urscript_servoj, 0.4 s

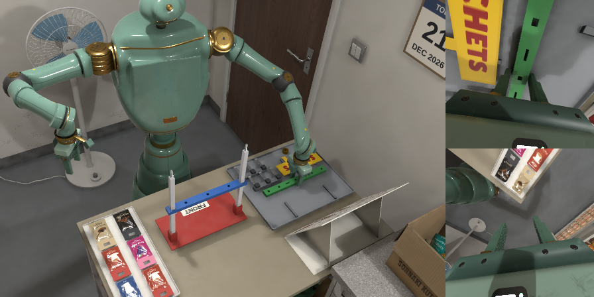R joints 94 76 -83 108 -128 120 -69, 399 -411 352, 1 0 -100, 87 -49 0, 55. L joints 47 54 -71 61 96 -71 -55, 437 485 19, 1 0 -100, 98 17 1, 37. Torso joints 453. Base. Camera 1577 -382 1543, -65 29 -70, 34 94 7
servoj([1.6349, 1.3293, -1.4413, 1.8860, -2.2421, 2.1025, -1.2120]) # right
rq_move(128) # right
servoj([0.8167, 0.9495, -1.2391, 1.0566, 1.6739, -1.2375, -0.9607]) # left
rq_move(170) # left
set_torso([0.453])
set_base([0.000, 0.000, 0.0000])

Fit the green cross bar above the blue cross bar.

servoj([0.8150, 0.9524, -1.2395, 1.0621, 1.6727, -1.2367, -0.9578]) # left
rq_move(255) # left
set_base([0.000, 0.000, 0.0004])
